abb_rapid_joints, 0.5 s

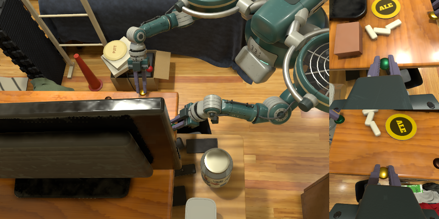R joints 57 42 -27 62 75 -82 -43, 501 -277 1007, 43 43 -79, 69 -72 -2, 18. L joints 63 -1 -49 64 43 -70 4, 509 -70 1007, 47 -45 -76, -68 -74 1, 18. Torso joints 593. Camera 724 343 2114, -19 -39 -90, -75 65 -12
T_ROB_R: MoveAbsJ [57.1,42.4,-27.3,61.6,75.2,-81.6,-42.6], vmax, fine, tool0;
T_ROB_R: g_MoveTo 18.0;
T_ROB_L: MoveAbsJ [63.2,-1.1,-48.5,64.4,42.8,-69.8,4.5], vmax, fine, tool0;
T_ROB_L: g_MoveTo 17.9;
Set_torso [593.2];

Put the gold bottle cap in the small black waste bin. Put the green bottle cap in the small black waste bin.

T_ROB_R: MoveAbsJ [49.4,46.1,-19.6,66.9,78.0,-81.5,5.4], vmax, fine, tool0;
T_ROB_R: g_MoveTo 44.0;
T_ROB_L: MoveAbsJ [53.7,-1.6,-36.4,75.5,34.4,-78.2,48.4], vmax, fine, tool0;
T_ROB_L: g_MoveTo 43.9;
